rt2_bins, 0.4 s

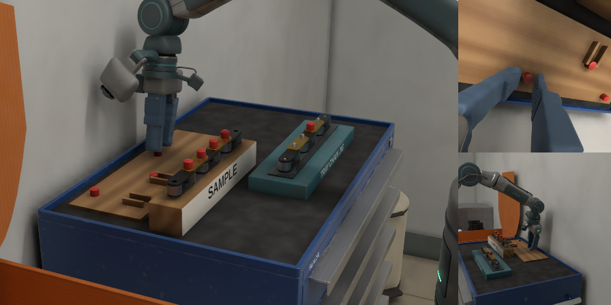R 731 -38 33, 1 21 -98, 6 98 21, 24. Base. Camera 177 1174 558, 29 -88 -38, -95 -32 1

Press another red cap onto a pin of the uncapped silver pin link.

0 128 129 120 128 128 128 187 128 128 128
